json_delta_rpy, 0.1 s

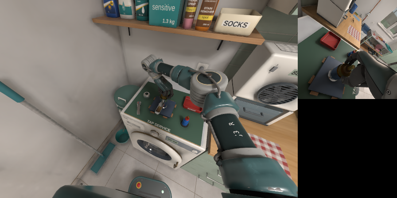R 598 8 138, 0 0 -100, -35 -94 0, 41, tips 15 20 124, 24 76 125, 6 76 125, -10 40 64, -22 39 58. Base. Head 12 48. Camera 132 15 604, 65 13 -75, 20 -98 0

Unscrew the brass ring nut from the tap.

{"arm": {"position": {"x": 0.1, "y": 0.1, "z": -0.5}, "rotation": {"roll": -0.4, "pitch": 0.1, "yaw": 6.5}, "grip": 0.26, "ring": {"ring_x": -0.4, "ring_y": 0.0, "ring_z": -1.2}, "little": {"little_x": -0.2, "little_y": 1.0, "little_z": -1.2}}}
